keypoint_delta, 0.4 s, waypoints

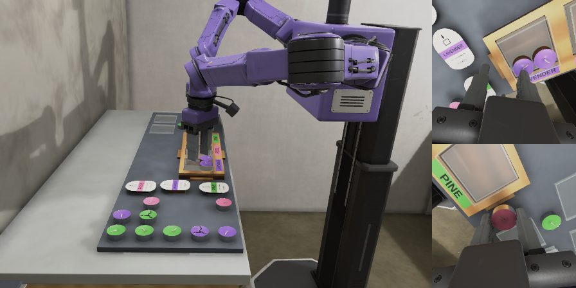R -38 376 1235, -1 100 0, -96 -1 29, 35. L -28 370 901, 0 100 0, 58 0 82, 42. Base. Camera 454, 2 36 93, 100 -4 0

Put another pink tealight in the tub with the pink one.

R513495365495500496507501505 L424500391502499503497499496 B500500500
